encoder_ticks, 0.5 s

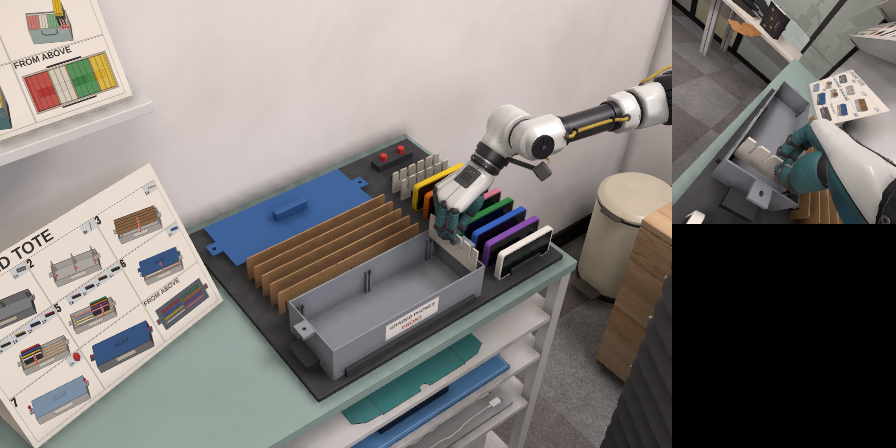R joints -15 58 113 67 -45 -19, 410 -367 127, 12 6 -99, 83 54 13, 0, tips 15 42 123, 23 53 125, 6 53 125, -10 43 56, -22 42 51. Torso joints 435. Base. Camera 692 678 1106, -4 -74 -67, -100 7 -1
1882,2706,3330,2814,1537,1829,0,15,42,123,23,53,125,6,53,125,-10,43,56,-22,42,51,435,0,0,2048

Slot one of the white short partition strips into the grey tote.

1895,2663,3307,2802,1520,1795,0,20,80,99,19,33,114,5,32,112,-11,43,56,-22,42,51,435,0,0,2048
